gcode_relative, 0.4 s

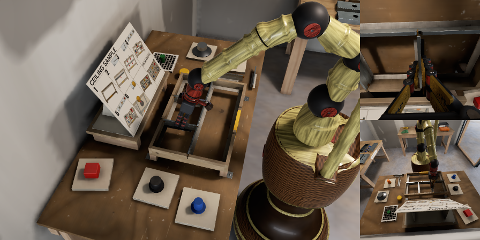R 575 100 903, 27 1 -96, -3 100 0, 4. Base. Camera 281 985 1978, 21 -63 -75, -96 -29 -2

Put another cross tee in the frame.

G91 G1 X0.4 Y0.6 Z-0.6 A0.0 B-0.3 C0.2 S22.3
